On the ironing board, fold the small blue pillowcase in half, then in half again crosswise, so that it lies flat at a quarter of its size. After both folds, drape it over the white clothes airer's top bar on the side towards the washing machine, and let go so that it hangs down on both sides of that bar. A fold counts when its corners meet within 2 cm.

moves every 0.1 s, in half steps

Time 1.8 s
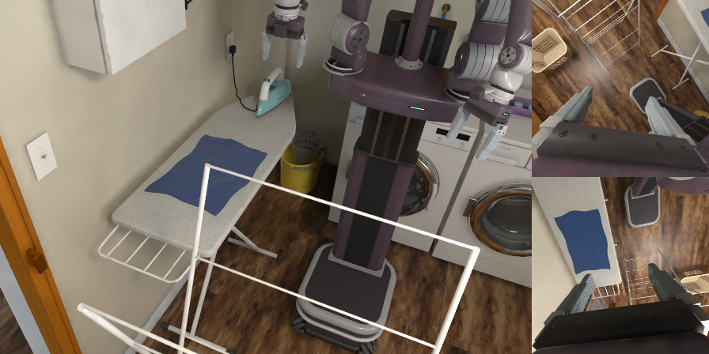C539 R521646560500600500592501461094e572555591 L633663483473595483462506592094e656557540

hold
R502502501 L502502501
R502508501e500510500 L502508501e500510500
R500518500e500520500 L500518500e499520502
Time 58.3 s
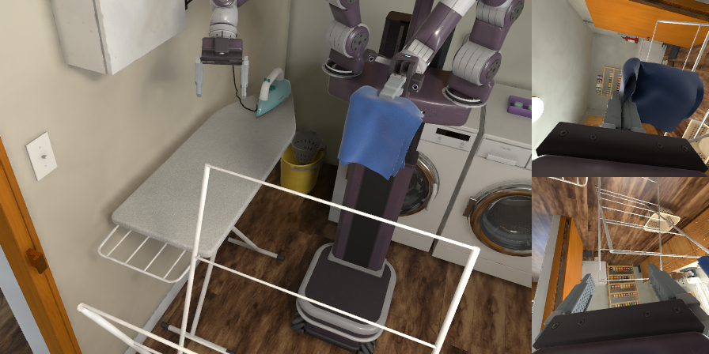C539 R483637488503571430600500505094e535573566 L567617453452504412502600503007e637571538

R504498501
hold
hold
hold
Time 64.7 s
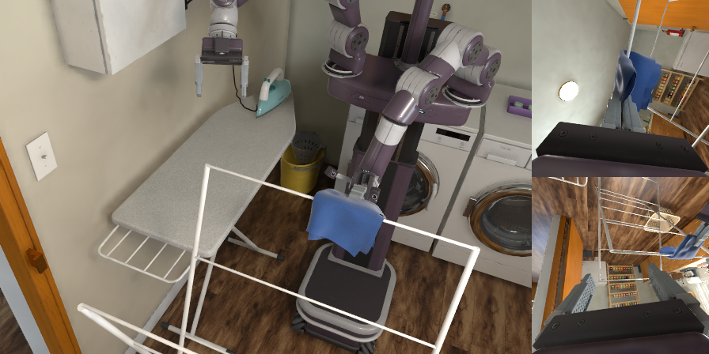C539 R483637489503571430600500505094e535572566 L560675441465458416484591462007e605638510

L498516489
L498514489495500502540
L500506494497500501540
L504500500500500500529
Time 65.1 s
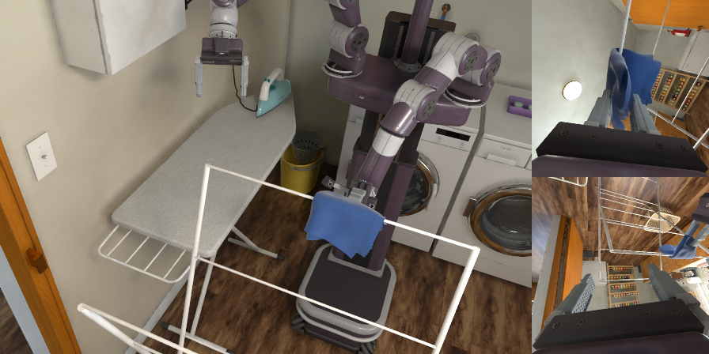C539 R483637488503571430600500505094e535572566 L559678439466455418483589458048e605644509

hold
L505500504500502500505
L506506513
L511512521503500499500
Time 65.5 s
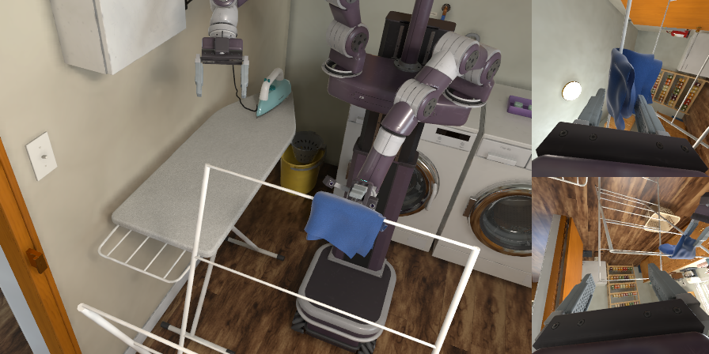C539 R483637489503571430600500505094e535572566 L559679440465455418483589458053e605644509

L513516526
L515514527504500500504
L515516527505500498500
L515512529505500498500
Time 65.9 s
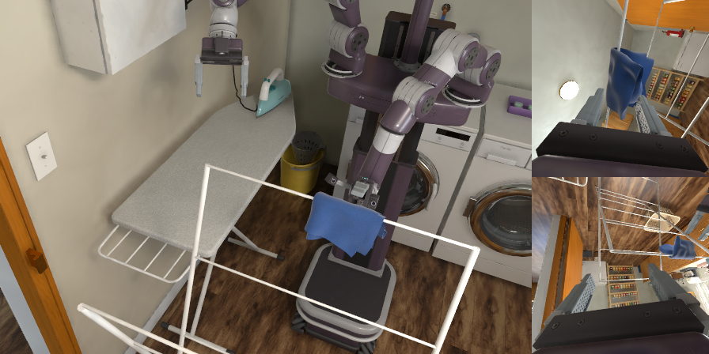C539 R483637488503571430600500505094e535572566 L562682446464458416484591461057e605644512

L517512530505500498500
L519508529507500498512
L523506534510502497500
L528504545510502495510
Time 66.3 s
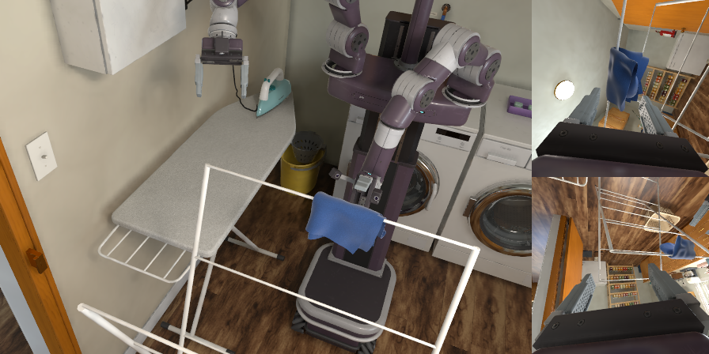C539 R483637488503571430600500505094e535572566 L565684451463463415486593466069e605640515

L536502557515504493500
L544502566521504491510
L547500569521504491500
L545500568521504491505
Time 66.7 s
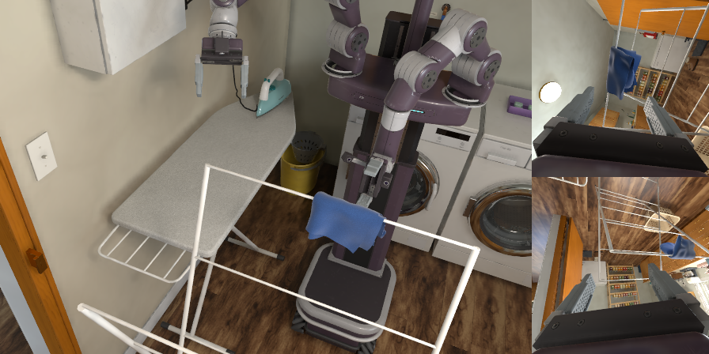C539 R483637489503571430600500505094e535572566 L574685466458479412491598481089e605629522

L537500555518504492500
L528500538513502494500
L516500521
hold
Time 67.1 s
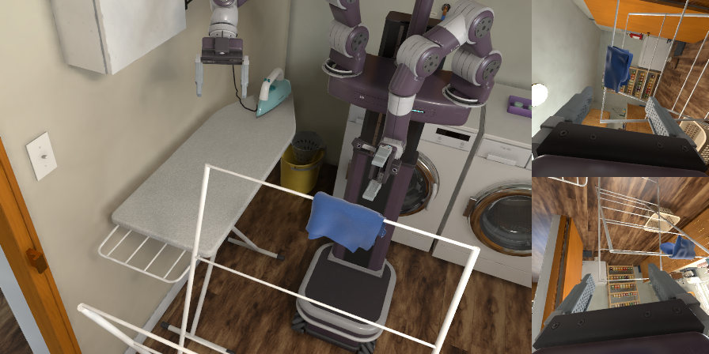C539 R483637489503571430600500505094e535573566 L579686475455490411496599491094e606623527

hold
hold
L504498501
hold
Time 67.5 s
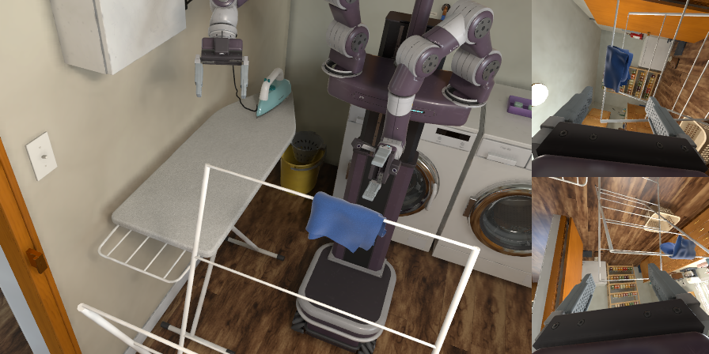C539 R483637488503571430600500505094e535573566 L579686475456490411496599490094e606623527

hold
hold
hold
hold
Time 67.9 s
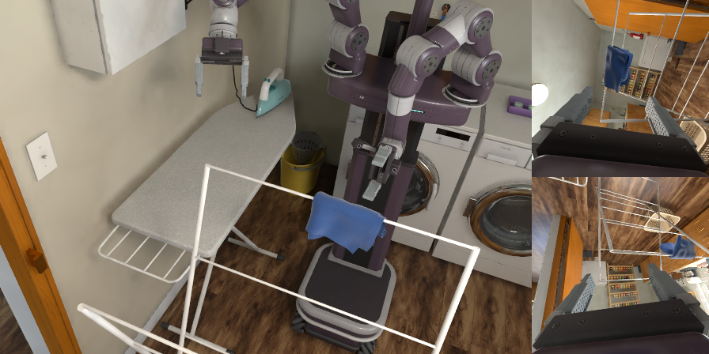C539 R483637488503571430600500505094e535573566 L579686475456489411496599490094e606623527

hold
hold
hold
hold
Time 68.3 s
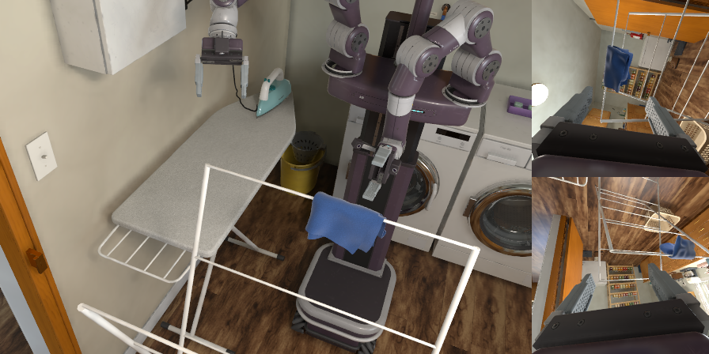C539 R483637488503571430600500505094e535573566 L579686475456489411496599490094e606623527

hold
hold
hold
hold
